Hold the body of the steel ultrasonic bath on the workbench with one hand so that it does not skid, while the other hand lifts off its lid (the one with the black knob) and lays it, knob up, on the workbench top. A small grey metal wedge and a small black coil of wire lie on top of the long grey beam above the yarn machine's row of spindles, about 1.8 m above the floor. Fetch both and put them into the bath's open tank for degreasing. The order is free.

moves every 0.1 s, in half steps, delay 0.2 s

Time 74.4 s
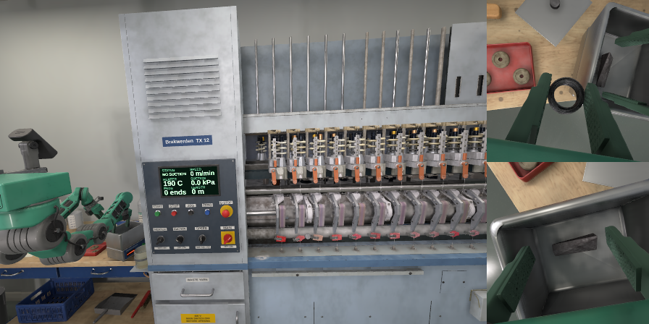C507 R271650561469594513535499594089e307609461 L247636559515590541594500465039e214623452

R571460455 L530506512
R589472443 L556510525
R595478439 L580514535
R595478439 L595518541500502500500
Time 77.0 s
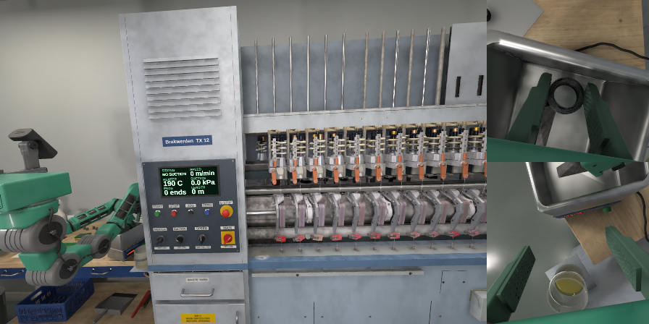C507 R306634538469594512535499594089e321616445 L286666577515590541593500464039e233610467

L500528500
L500516500
L500508500
L500504500500500500511
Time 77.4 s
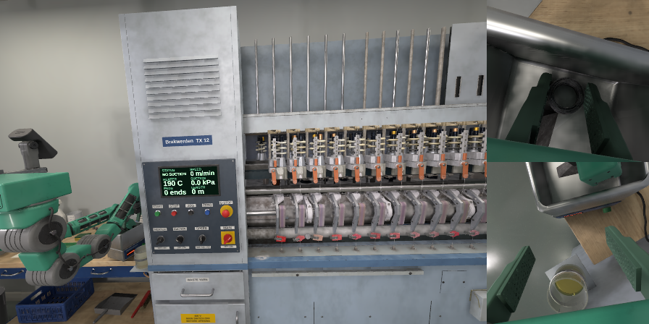C507 R306634538469594512535499594089e321616445 L286673577515590541593500464039e233611467

hold
hold
hold
hold
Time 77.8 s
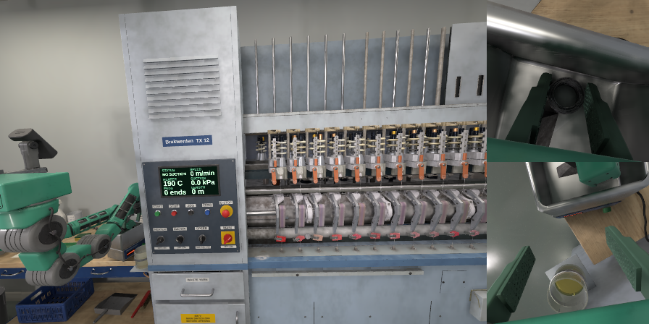C507 R306634538469594512535499594089e321616445 L286674577515590541593500464041e233611467

hold
L500498500
L500486500
L500472500
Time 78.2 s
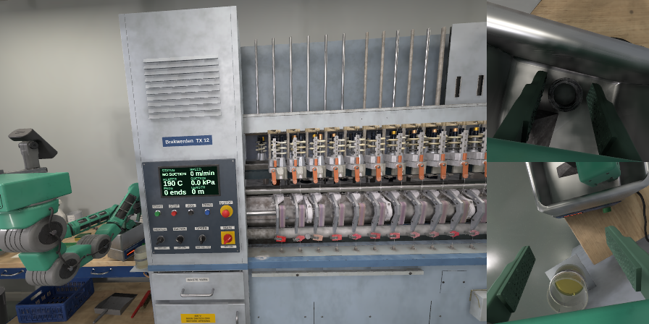C507 R306634538469594512535499594089e321616445 L286673577515590541593500464050e233611467

L500448500
L500428500
L500412500
L498408500
